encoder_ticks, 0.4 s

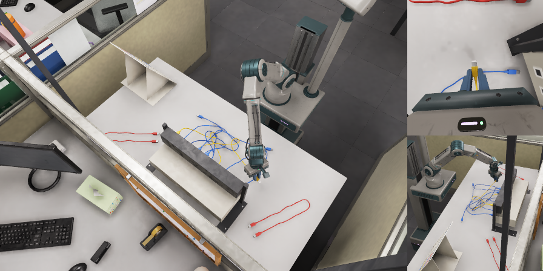R joints 13 42 41 103 -27 38 -30, 566 200 71, 7 21 -97, 93 -36 -1, 13. Torso joints 498. Base. Camera 1088 348 1431, -35 -33 -88, -63 77 -4
2192,2522,2520,3216,1745,2481,1710,13,498,0,0,2048

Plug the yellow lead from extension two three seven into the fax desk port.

2315,2420,2548,3253,1811,2517,1747,0,498,0,0,2048
